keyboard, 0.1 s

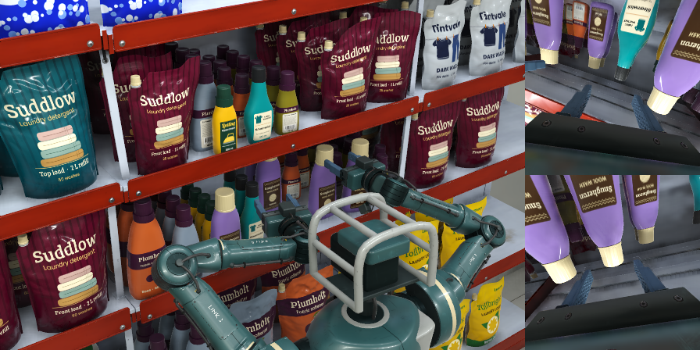R 215 870 1718, -56 -1 83, -83 0 -56, 73. L 31 885 1517, -32 0 95, -95 1 -32, 73. Base. Camera 2121, 0 47 88, 100 0 0

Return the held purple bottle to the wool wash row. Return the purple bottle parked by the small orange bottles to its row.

L> a22 r3 s14 e1
